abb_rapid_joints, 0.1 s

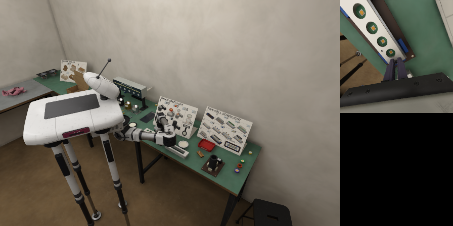R joints 47 95 -98 131 -91 80 165, 583 106 61, 0 -1 -100, 99 15 0, 8. Torso joints 668. Base. Camera 99 -1138 1247, 34 75 -57, 91 -42 0
MoveAbsJ [47.4,95.3,-98.5,131.2,-91.5,80.4,165.0], vmax, fine, tool0;
g_MoveTo 8.3;
Set_torso [668.3];
Set_base [0.0,0.0,0.0];

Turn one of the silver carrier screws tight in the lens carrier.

MoveAbsJ [47.4,95.3,-98.5,131.2,-91.5,80.4,167.4], vmax, fine, tool0;
g_MoveTo 23.3;
Set_base [0.0,0.2,0.0];
